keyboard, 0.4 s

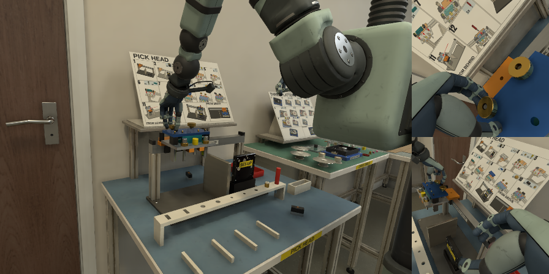R 309 3 898, -23 82 -53, -91 1 41, 35, tips 12 15 104, 20 63 105, 5 64 105, -9 34 55. L -98 126 728, 1 100 -1, 58 -2 -81, 35, tips 12 -15 104, 20 -63 105, 6 -63 105, -9 -34 55. Base. Camera 401, 1 21 98, 100 -5 0

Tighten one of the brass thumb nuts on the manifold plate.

R> d1 L> d1 r1 w1 q44
